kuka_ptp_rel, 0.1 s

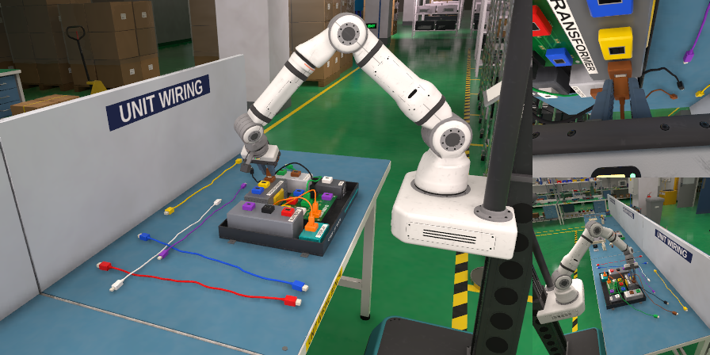R joints -20 40 99 -39 62 135, 584 61 114, 1 -59 -81, 100 1 0, 18. Torso joints 495. Base. Camera 25 1320 636, 38 -85 -37, -92 -40 -4

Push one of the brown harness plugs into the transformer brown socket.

PTP_REL {A1 -0.02, A2 0.45, A3 -0.02, A4 -0.13, A5 -0.32, A6 0.30}
GRIP(0.0)
